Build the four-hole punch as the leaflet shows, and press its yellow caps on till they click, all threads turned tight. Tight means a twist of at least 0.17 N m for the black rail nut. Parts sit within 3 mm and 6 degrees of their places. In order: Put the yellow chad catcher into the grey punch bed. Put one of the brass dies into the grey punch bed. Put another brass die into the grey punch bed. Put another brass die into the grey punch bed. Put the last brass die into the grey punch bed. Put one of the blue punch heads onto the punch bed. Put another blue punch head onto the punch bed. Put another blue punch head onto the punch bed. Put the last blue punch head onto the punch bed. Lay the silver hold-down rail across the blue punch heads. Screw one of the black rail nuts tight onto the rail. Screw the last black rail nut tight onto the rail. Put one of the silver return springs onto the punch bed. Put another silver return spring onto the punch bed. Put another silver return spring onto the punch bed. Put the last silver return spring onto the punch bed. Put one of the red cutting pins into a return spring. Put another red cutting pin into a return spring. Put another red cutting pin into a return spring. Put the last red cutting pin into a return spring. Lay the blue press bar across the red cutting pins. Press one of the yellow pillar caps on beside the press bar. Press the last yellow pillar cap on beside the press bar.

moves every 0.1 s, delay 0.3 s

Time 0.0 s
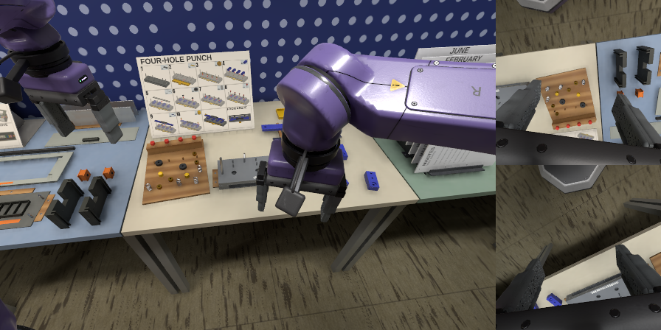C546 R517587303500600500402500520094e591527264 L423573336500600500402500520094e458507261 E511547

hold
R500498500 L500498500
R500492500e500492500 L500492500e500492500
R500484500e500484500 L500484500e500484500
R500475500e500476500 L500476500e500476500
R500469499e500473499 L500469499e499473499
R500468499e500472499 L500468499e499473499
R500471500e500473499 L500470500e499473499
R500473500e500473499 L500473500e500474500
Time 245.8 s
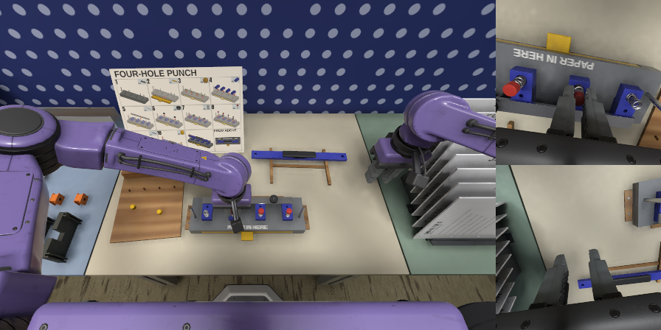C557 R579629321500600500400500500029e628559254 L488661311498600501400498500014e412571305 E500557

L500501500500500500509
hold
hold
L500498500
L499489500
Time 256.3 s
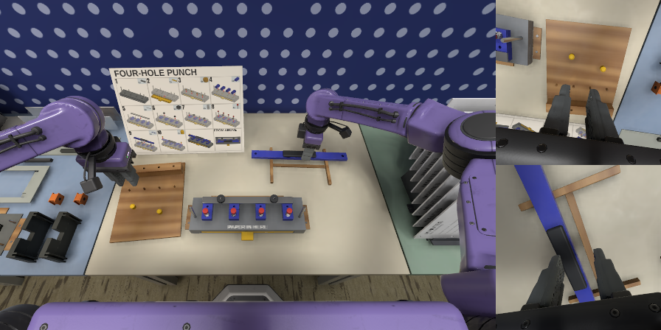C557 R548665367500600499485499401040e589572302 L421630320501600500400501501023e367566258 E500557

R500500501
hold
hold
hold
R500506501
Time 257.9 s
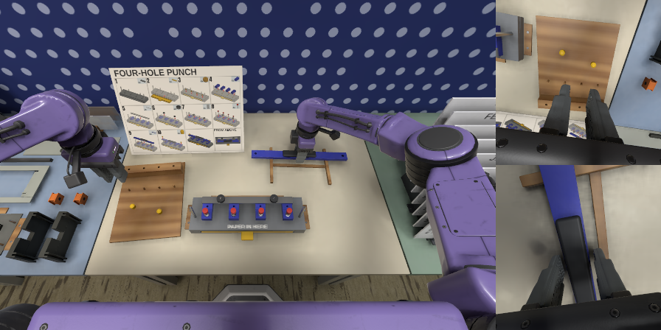C557 R545676371500600500496500400040e580583305 L416628321500600500400500501023e366567255 E500557

hold
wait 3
R500491500
R498482497
R489475486
R479474472500499500500
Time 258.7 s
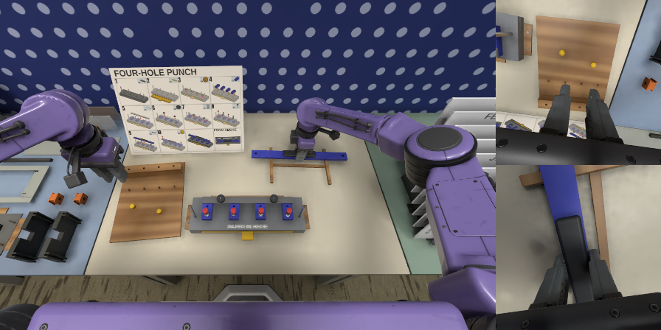C557 R545676371500600500496500400029e580582305 L417628321500600500400500501023e366567255 E500557

R470476459e516473496
R464477453e512476496
R462478451
R461478450499499501500
R462478450
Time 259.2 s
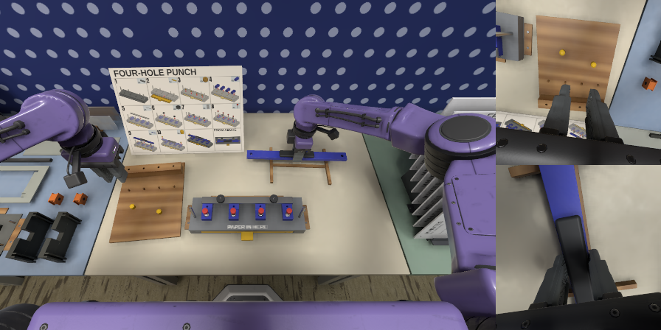C557 R539668364500600501496501400029e584574304 L416628321500600500400500501023e366567254 E500557

R461478449499499500500e495479500
R462478450
R461478450499499500500
R461479450
R461480449500498500500e481480502
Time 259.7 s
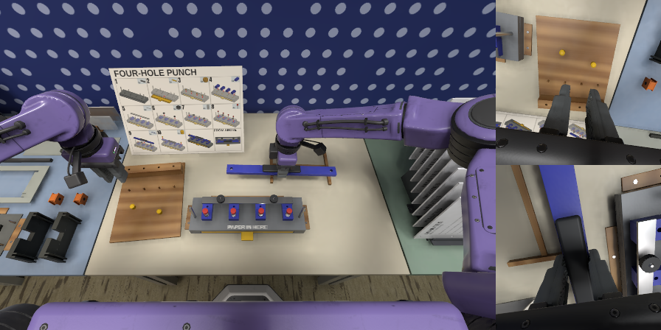C557 R522658341500600500497500400029e585563303 L416628321500600500400500501023e366567255 E500557

R462482450e477484503
R464485453
R471490462
R479495472
R488498484
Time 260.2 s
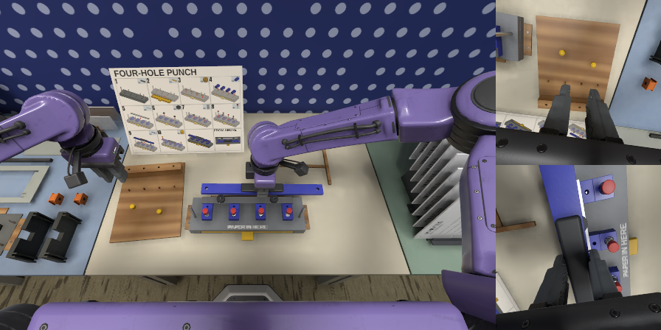C557 R505650320501600501499501400029e576554304 L417628321500600500400500501023e366567255 E500557

hold
hold
hold
hold
R500504500
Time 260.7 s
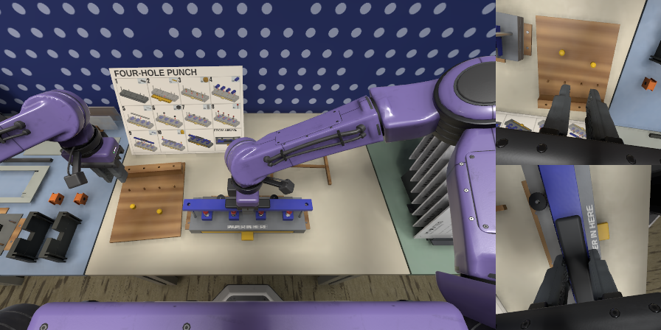C557 R498648311501600500499500400029e571552305 L417628321500600500400500501023e366567255 E500557

R501509501
R501512501
R501512500
R500511500
R500510500500499501500e500510502
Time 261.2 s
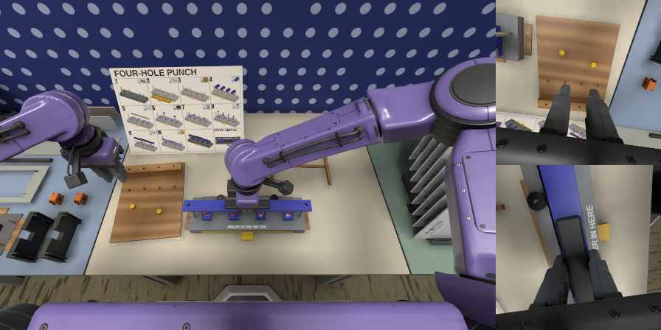C557 R498650311500600500499500400029e571553305 L417628321500600500400500501023e366567255 E500557

R500510500
R500510499
R500506500500500500500
hold
hold
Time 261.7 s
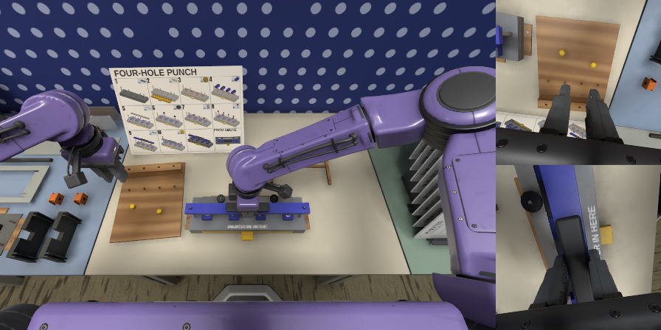C557 R498655311500600500500500400029e570557306 L417628321500600500400500501023e366567255 E500557

R500499499
hold
hold
hold
hold
hold
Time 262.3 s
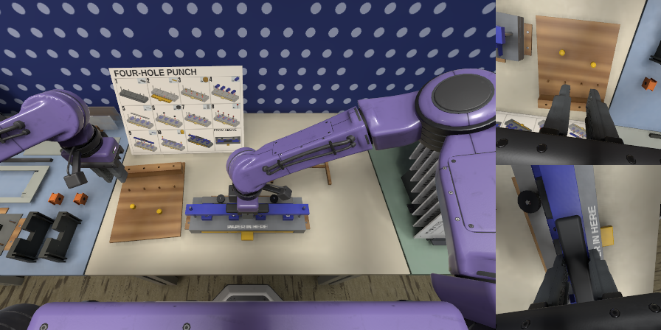C557 R498657311500600500500500400029e569558306 L417628321500600500400500501023e366567255 E500557

R500500500500500500510
R500500500500500500507
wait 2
R501495500 L501505499
R501485500 L504514499
R507476501500504500500 L508529497
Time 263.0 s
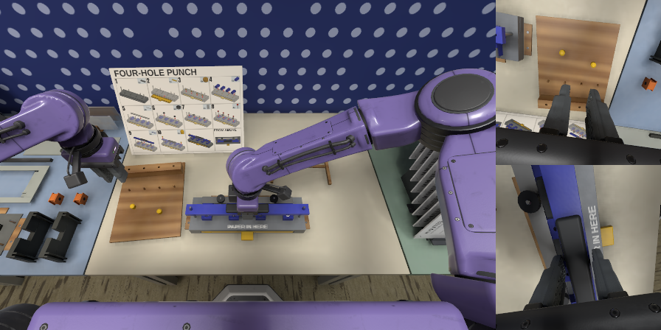C557 R498657311500600500500500400036e569558306 L417628321500600500400500501023e366567255 E500557

R519471502500511500500e524481491 L513544496
R537472504500520500500 L516555495e504508516
R553476506500529500500 L518561495e505510519
R564480508500535500500 L519563495
R568483508499538500500 L518563495
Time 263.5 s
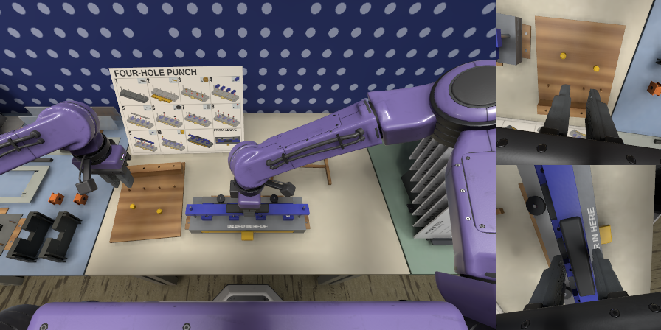C557 R500650311500600500495500400036e573553305 L419636321500600500400500501023e367568257 E500557

R569483508499538500500e555485462 L516555495
R569484508499538499500e555489458 L512544495
R569483508499538499500e551495455 L508528497
R569484507500539499500e548499452 L505514498
R569484507500539499500e544503450
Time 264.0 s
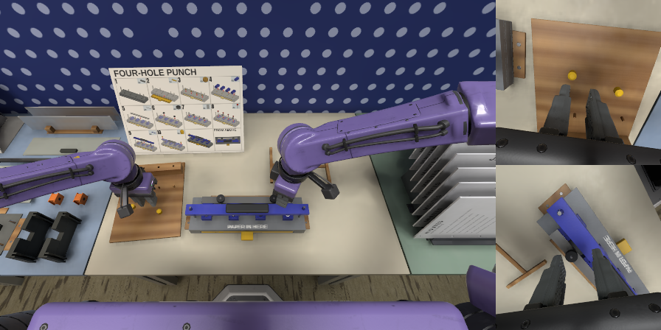C557 R525641314499600500449500414036e596545293 L426662319499600499400500501023e370572267 E500557

R569484507500539499500e540508449
R568484507499538499500e535513450 L500500500
R566484508499537499500e530517453
R558486507499532499500
R547489505499526499500
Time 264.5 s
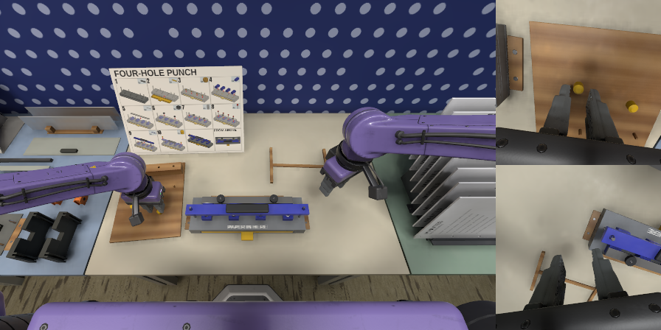C557 R555634318499600501411500455036e617545271 L428670318500600500400500501023e372574271 E500557

R532494503499517499500
R517497502
R507499501500504499500
hold
hold
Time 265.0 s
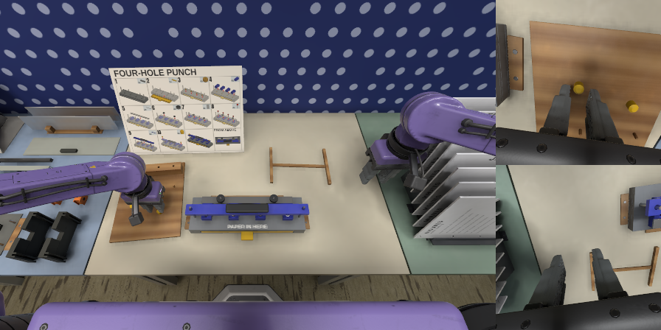C557 R577628320499600500400499497036e626552255 L428670318500600500400500501023e372574271 E500557

hold
L500508500
L500515500
L500520500
L500518500
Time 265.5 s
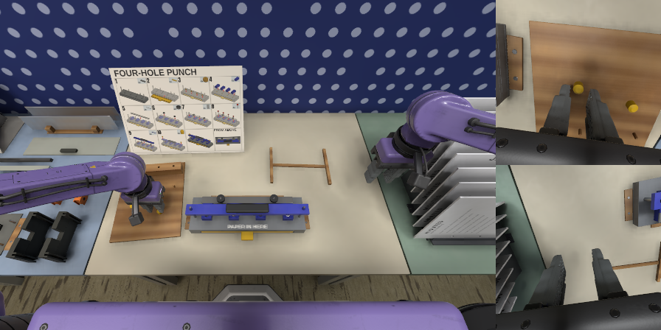C557 R579628320500600501400500501036e627552254 L428670318500600500400500501023e372573271 E500557

L500512499
hold
hold
L500500500
hold
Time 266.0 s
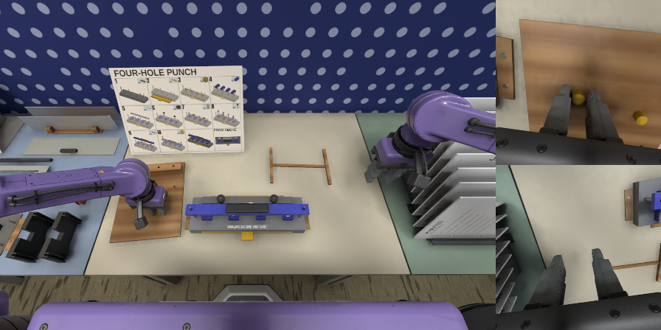C557 R579628320500600500400500501036e627552254 L428677318500600500400500501023e374575273 E500557

L500500501500499500477
L500500500
hold
hold
hold
hold
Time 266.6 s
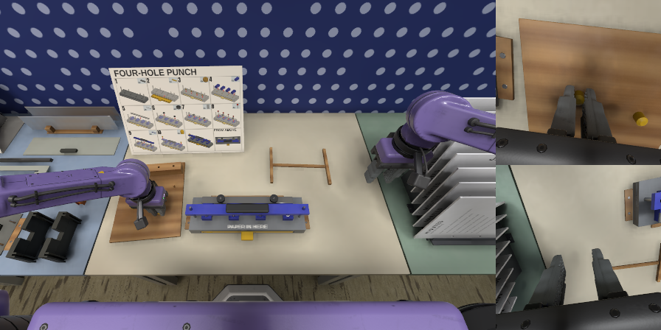C557 R579628320500600500400500501036e627552254 L428677318500600500400500500014e374575273 E500557

L501490500
L504480500e496497493
L517467499
L530460498
L541455498
L545452498
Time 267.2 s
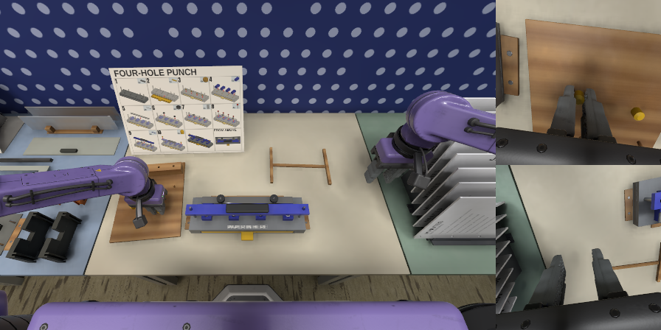C557 R579628320500600500400500501036e627552254 L429673318500600500400500500014e373575272 E500557

L547453497
L549456497e521479527
L555469496e529484534
L561482496e540488541
L566493496e549492544
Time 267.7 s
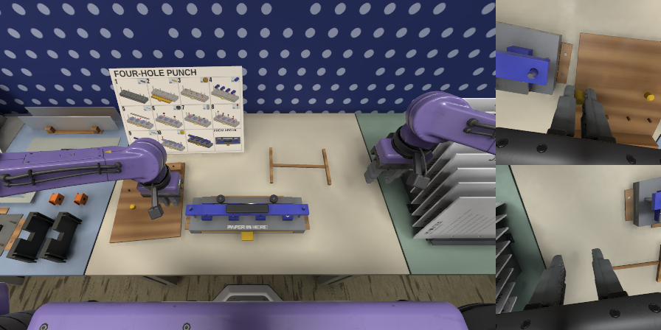C557 R579629320500600500400500501036e627552254 L446654317500600500400500500014e377568278 E500557

L568498496e552493541
L568499496e556497537
L568499496e558498532
L568499496e559499527
L568499495e561501522
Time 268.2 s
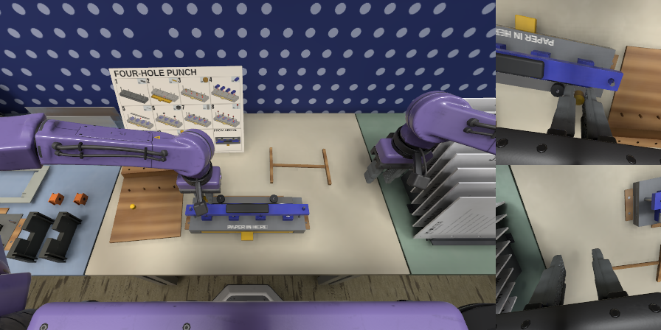C557 R579628320500600500400500501036e627552254 L473647315499600500400499500014e394562295 E500557

L568499496e561502517
L568499496e561504512
L568499497e562507508
L568499496e562508503
L566498496e560510499
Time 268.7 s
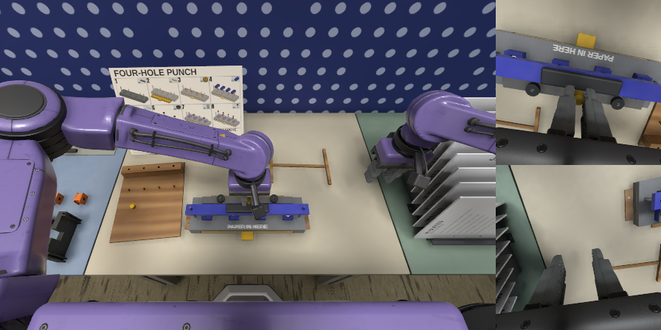C557 R579628320500600500400500501036e627552254 L502646313499600500400499500014e421562307 E500557

L562499497
L551499498
L538500499
L521500500
L509500501
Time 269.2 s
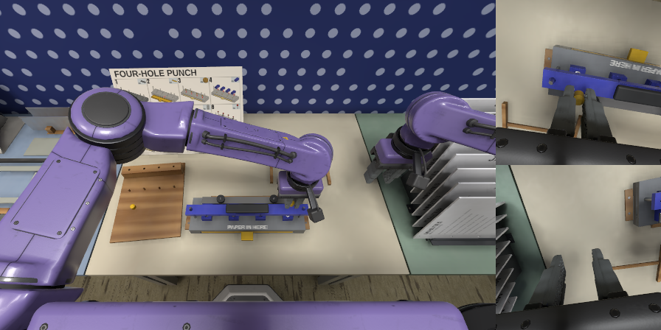C557 R579629320500600500400500501036e627552254 L532646311499600499400499500014e452566307 E500557

hold
hold
hold
hold
hold
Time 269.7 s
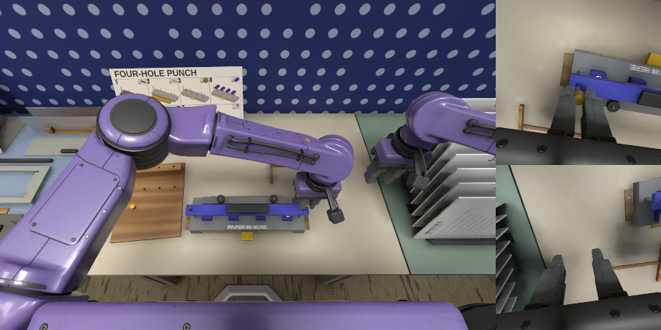C557 R579629320500600500400500501036e627552254 L537646311500600500400500500014e457567306 E500557

L500507500e500506500
L500514500501501499500e500512501
Re500502500 L500517500
L500515500
L499513500
L500511500
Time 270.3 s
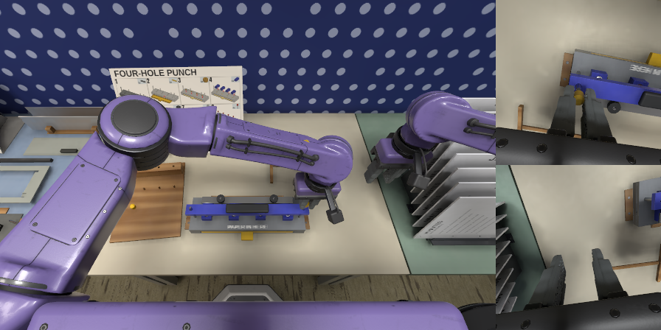C557 R579628320500600501400500501036e627552254 L537648311500600500400500500014e457568306 E500557

L500511500
L500510499
L500508500
L500508500
hold
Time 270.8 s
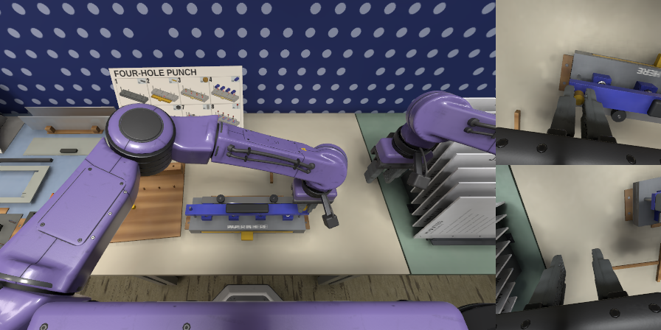C557 R579628320500600501400500501036e627553254 L537653311501600501400501501014e457571306 E500557

hold
L500505500
L500502500
L500499500
L500497500
L500496500
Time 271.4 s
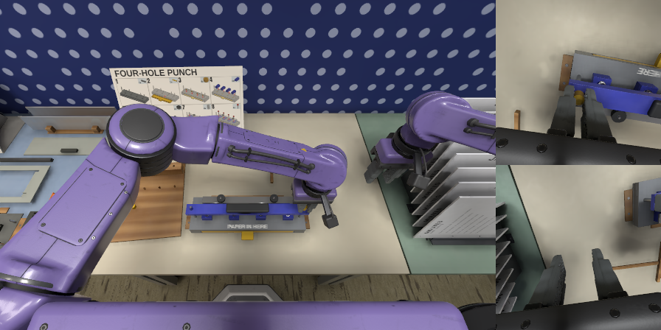C557 R579628320500600501400500501036e627553255 L537654311501600501400501501014e458571306 E500557

hold
hold
L500496500500500500510
L500496500500500500508
hold
hold
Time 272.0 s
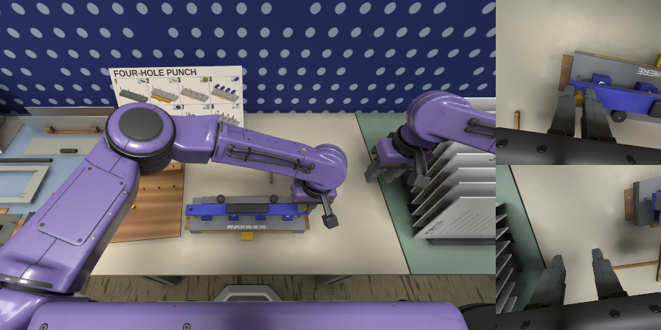C557 R579628320500600500400500501036e627553254 L537653311501600500400501501014e457571306 E500557

L500499500
L499491500
L495482500
L477482501e477485505
L457488503e459487508
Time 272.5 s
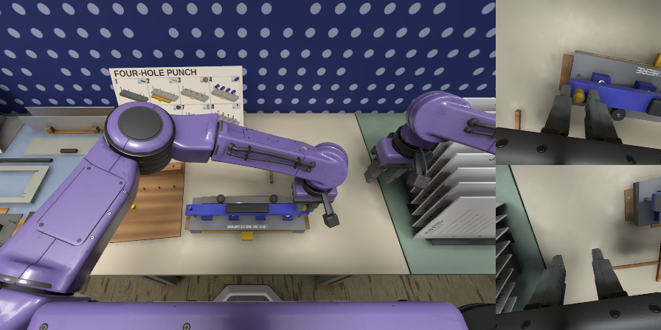C557 R579628320500600500400500501036e627553254 L537652311501600500400501501022e457570306 E500557

L440495505e443489508
L432499506e436491505
L429501505e433493500
L429502505e433494495
L429502505e434496490
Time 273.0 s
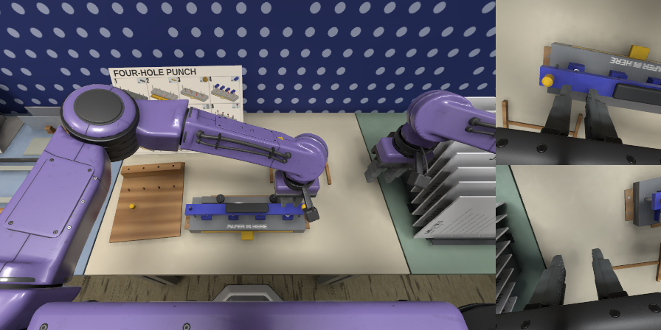C557 R579628320500600501400500501036e627553254 L523646312501600501400501501022e446564308 E500557

L429502505e435498485
L428502505e437500480
L428503505e436502474
L428502505e440502469
L428503505e443503464
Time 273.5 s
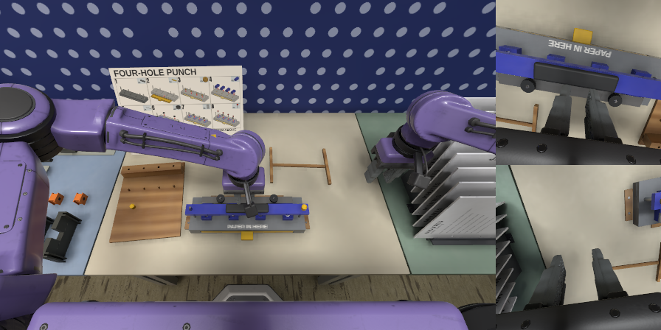C557 R579628320500600500400500501036e627553254 L493647315501600501400501501022e417562306 E500557

L429503505e444505459
L429507505e449508456
L430512505e455511455
L431519505e461514455
L433524505e468514458
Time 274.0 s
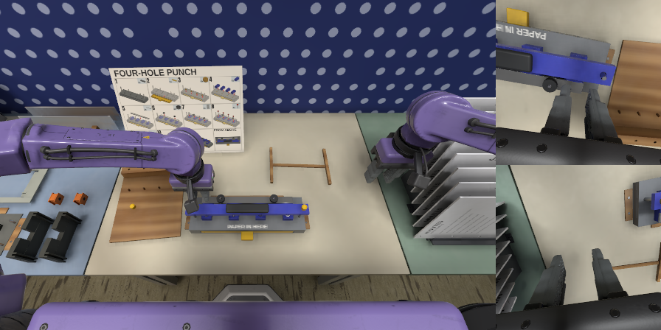C557 R579628320500600500400500501036e627553254 L463648317501600501400501501022e390564292 E500557

L434528505e474516460
L434530505e479515464
L435530504e483513466
L436528504e487509471
L440527504500500501500e491508476
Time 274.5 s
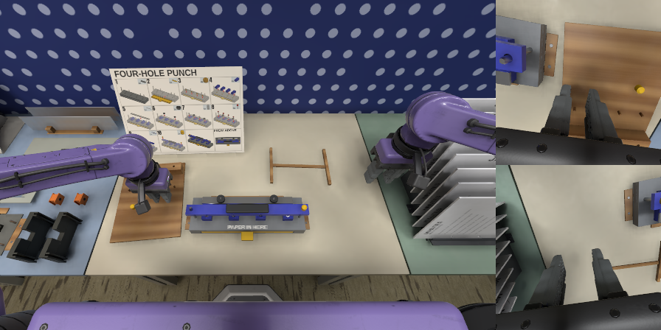C557 R579628320500600500400500501036e627552254 L434657320501600500400501501022e374569273 E500557

L451522504e494507483
L464517503e496505489
L479509502e498502494
L490504500500499501500e499501497
hold
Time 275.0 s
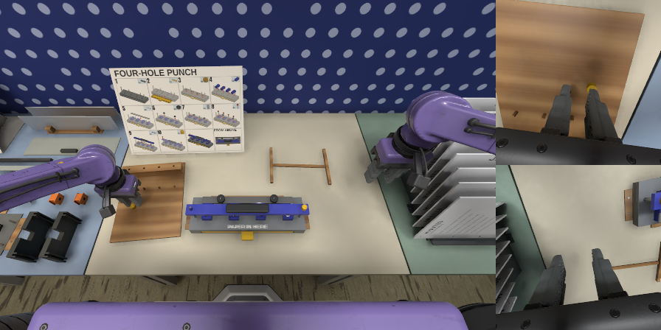C557 R579628320500600500400500501036e627553254 L410668322501600500400501501022e368573261 E500557

L500500500
hold
L500501500
L500508500
L500515500
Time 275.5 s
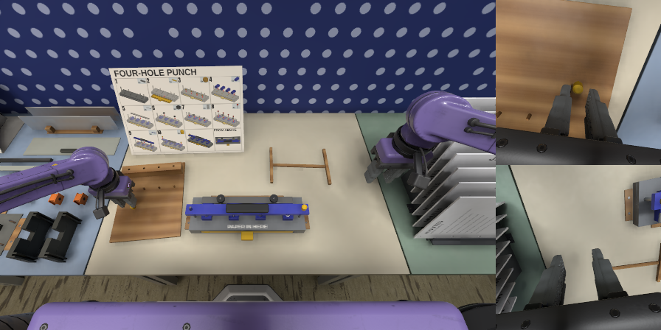C557 R579628320500600500400500501036e627553254 L406670322500600500400500500022e367574260 E500557

L501519500
L501518500
L500512500
hold
L500501499
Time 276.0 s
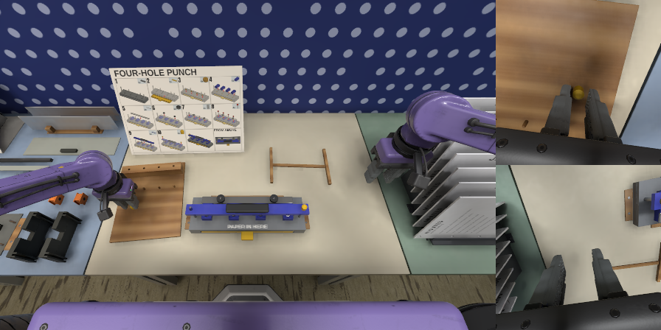C557 R579628320500600500400500501036e627553254 L406675322500600500400500500022e368575262 E500557

hold
hold
L500500500500500500478
hold
hold
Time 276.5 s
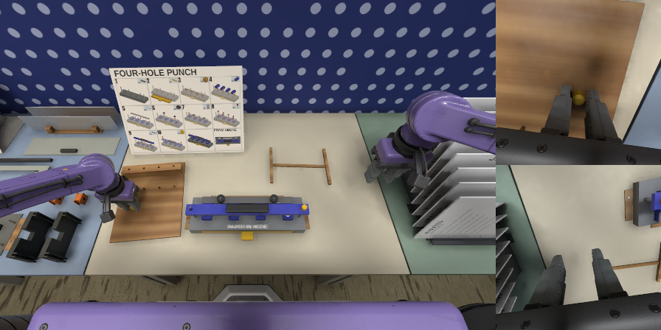C557 R579628320500600500400500501036e627553254 L406677322500600500400500500022e369575263 E500557

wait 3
L500490500
L502481500
L513472497
L528470494
L544470491
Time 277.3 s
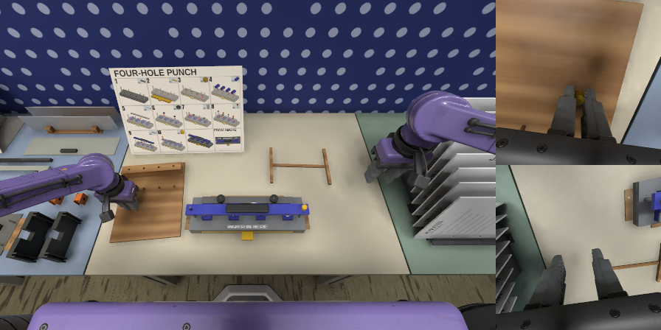C557 R579628320500600500400500501036e627553254 L406675322500600500400500500014e368575263 E500557

L554470489e505493515
L559470488e507494520
L560470488
L560471488
L560471487
